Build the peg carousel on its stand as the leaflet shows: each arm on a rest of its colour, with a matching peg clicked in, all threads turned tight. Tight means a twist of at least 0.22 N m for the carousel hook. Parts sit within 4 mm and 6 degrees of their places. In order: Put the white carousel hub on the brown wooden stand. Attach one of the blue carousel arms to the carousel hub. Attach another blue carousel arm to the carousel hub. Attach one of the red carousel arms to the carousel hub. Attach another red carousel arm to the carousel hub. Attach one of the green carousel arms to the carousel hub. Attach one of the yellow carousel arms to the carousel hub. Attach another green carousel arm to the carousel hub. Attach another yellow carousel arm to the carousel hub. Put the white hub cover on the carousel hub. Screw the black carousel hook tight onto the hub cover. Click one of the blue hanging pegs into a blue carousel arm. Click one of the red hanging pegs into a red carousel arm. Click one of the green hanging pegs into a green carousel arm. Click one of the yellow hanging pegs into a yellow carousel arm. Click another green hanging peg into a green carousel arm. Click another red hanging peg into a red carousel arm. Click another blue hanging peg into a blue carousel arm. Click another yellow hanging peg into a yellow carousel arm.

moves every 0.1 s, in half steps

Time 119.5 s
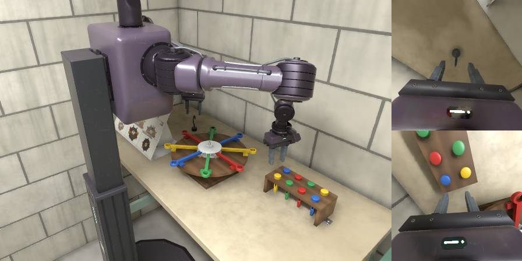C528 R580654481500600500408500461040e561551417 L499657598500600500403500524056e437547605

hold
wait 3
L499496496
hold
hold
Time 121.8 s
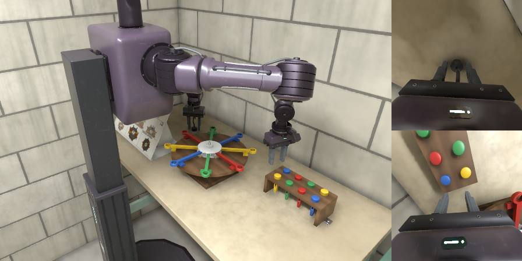C528 R580654481500600500408500462040e561551416 L500679597500600500403500524037e444560603

L499496498500500500463
hold
hold
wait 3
L498476494500496500500
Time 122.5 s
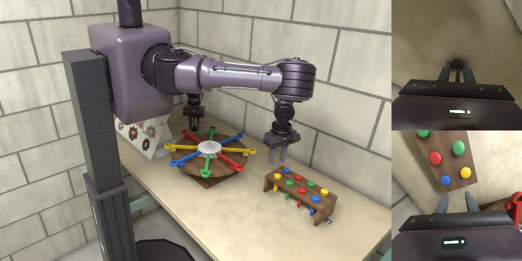C528 R580654481500600500408500462040e561551417 L500679597500600500403500524029e444560603

L500454483500492500500
L506440459500478500500
L509436433500464500500
L514436415500454500500e518482497
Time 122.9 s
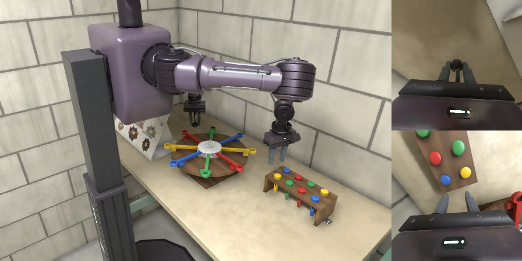C528 R580654481500600500408500462040e561551416 L501668589500600500400500508029e441556604

L517442402500448500500
L518446397500444500500
L516452394498442501500
L516454394498442501500
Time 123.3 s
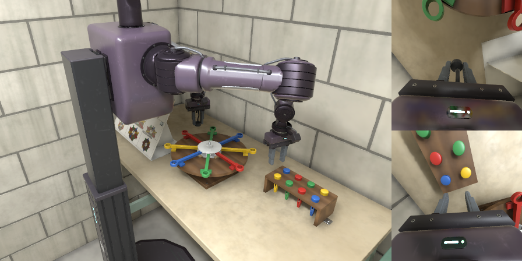C528 R580654481500600501408500462040e561551417 L505656567501600500406501467029e448555602

L517454395498442501500e568498475
L519452394500440500500e581478465
Re503500505 L517452392500440500500e587458456
L516454394498442501500e585448447
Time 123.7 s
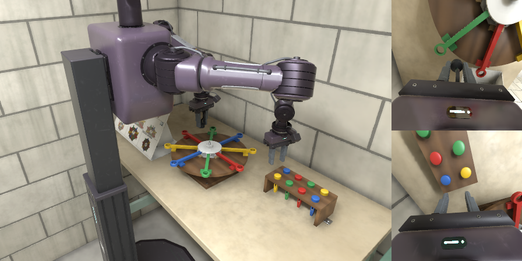C528 R580654481500600501408500462040e561551417 L509646544500600501429501430029e465550595

L516454394498442501500e583446437
L517454395500440500500e579436425
L515458396500440500500e569456425
L514462402499444498500e557484431
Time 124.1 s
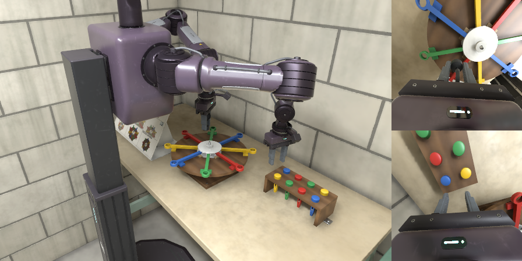C528 R580654480500600501408500462040e561551417 L514637520500600501466501406029e482538579

L513468410497450500500e546480433
L508484435498462501500e534484447
L506498459500474500500e524502464
L501504480
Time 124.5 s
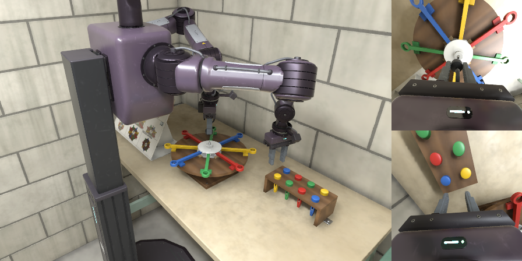C528 R580654480500600501408500462040e561550417 L516634505499600501495501400029e490536568

L499506496499496498500
hold
L496500501
hold
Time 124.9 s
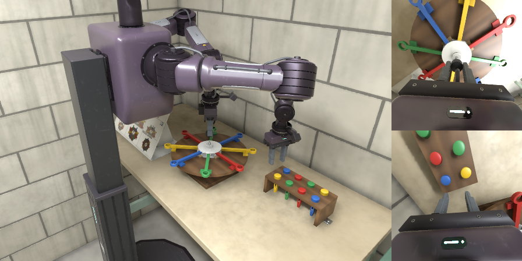C528 R580654481500600501408500461040e561550417 L516635505500600500497500400029e490537567

hold
hold
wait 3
L497498502
hold
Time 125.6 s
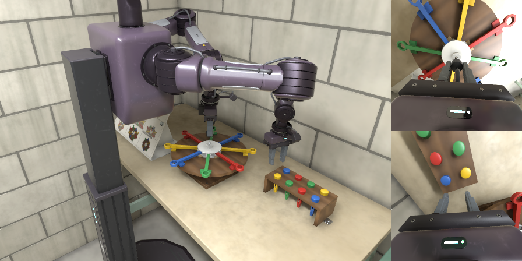C528 R580654481500600501408500462040e561550417 L516635505500600500497500400029e490537567

hold
L496496501
hold
hold
L498498501
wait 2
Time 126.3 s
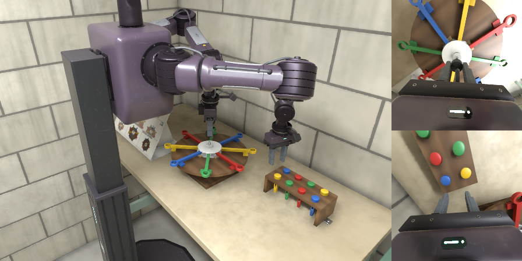C528 R580654481500600501408500462040e561550417 L516635505500600500497500400029e490537567

L496498501
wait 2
L498514501
L500528500
L500528500
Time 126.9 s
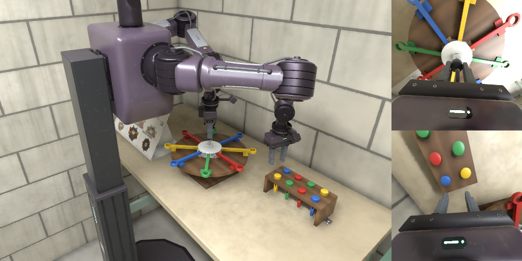C528 R580654481500600501408500462040e561550417 L516639505500600500497500400029e491540567

L498520501
L496514501
L496510501
L497508500
